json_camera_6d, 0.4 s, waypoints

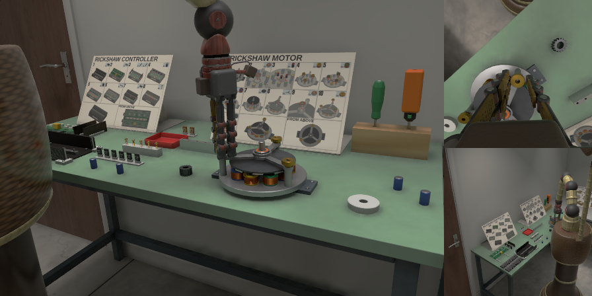R 0 -3 844, 6 95 32, -42 -26 87, 33. Base. Camera 361, -5 -95 -32
{"arm": {"position": [0.000, -0.003, 0.844], "rotation": [-0.905, 0.188, -0.382, -0.421, -0.264, 0.868], "gripper": 0.033}, "base": [0.000, 0.000, 0.000]}

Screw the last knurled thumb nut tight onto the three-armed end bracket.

{"arm": {"position": [0.000, -0.004, 0.843], "rotation": [-0.409, 0.317, -0.856, -0.911, -0.079, 0.406], "gripper": 0.033}, "base": [0.000, 0.000, 0.000]}
